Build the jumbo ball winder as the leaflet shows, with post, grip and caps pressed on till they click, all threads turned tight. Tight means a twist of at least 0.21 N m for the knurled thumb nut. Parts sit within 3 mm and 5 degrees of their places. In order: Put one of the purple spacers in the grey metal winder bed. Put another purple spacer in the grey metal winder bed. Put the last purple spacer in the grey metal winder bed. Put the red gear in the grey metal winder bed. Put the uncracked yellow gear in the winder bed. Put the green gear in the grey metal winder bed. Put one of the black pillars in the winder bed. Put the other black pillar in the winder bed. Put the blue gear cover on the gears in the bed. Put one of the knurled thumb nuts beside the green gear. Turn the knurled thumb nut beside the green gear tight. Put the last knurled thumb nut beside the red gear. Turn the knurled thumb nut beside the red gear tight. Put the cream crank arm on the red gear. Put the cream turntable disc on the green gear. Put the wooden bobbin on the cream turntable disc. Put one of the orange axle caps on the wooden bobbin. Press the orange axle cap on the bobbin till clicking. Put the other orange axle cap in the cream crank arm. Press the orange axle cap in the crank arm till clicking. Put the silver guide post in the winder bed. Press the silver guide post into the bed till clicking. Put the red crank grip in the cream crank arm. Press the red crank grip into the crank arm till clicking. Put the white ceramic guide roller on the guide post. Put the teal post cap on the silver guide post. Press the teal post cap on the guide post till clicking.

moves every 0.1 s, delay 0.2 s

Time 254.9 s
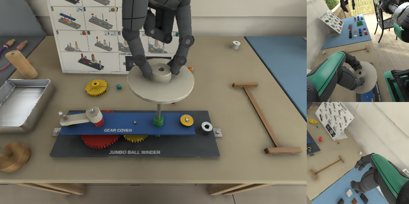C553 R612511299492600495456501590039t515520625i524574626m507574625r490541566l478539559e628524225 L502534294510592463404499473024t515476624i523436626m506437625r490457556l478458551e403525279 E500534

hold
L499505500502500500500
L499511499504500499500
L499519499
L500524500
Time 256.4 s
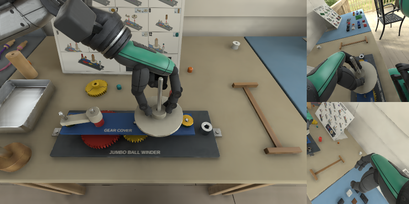C553 R612512300492600495456501590039t515520625i524574626m507574625r490541566l478539559e628524225 L501561293510594466404501473025t515476624i523436625m506437625r490457557l479459552e398537275 E500534

L500503500t500493499
Lt500494499r500500501l500500501
hold
hold
Lt500497500i500502500m500501500
Lt500499500i500500501m500500501r500500499l500500499
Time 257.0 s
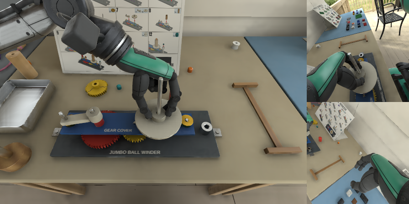C553 R612512300492600495456501590039t515520625i524574626m507574625r490541566l478539559e628524225 L501563294510594466404501473025t515476624i523436625m506437625r490458559l478459553e397538275 E500534

Lt500501500i500499500m500499500
Lt500502500i500498500m500498500
L500501500t500502499i500498499m500497499
Lt500503500i500497500m500496500
Lt500505500i500492500m500489500r500501502l500500502
Lt500503500m500488500r500501504l500500503
